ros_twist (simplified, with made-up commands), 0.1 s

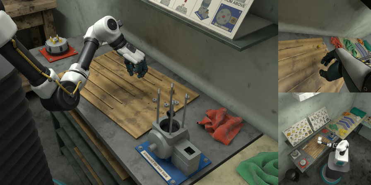R 401 -451 119, 0 0 -100, 15 -99 0, 18, tips 15 31 124, 24 64 126, 6 64 126, -10 40 66, -21 39 60. Base. Camera -483 -806 759, 74 28 -61, 36 -93 0

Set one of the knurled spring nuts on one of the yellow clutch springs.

twist: {linear: {x: 0.004, y: -0.115, z: 0.004}, angular: {x: 0.01, y: 0.02, z: 0.17}}
gripper: {position: 0.022}
thumb: {thumb_x: 0.008, thumb_y: -0.044, thumb_z: 0.000}
index: {index_x: 0.000, index_y: 0.041, index_z: 0.000}
middle: {middle_x: 0.000, middle_y: 0.039, middle_z: 0.000}
ring: {ring_x: 0.000, ring_y: 0.000, ring_z: 0.000}
little: {little_x: 0.000, little_y: 0.000, little_z: 0.000}
cmd_vel: {linear: {x: 0.000, y: 0.000}, angular: {z: 0.00}}
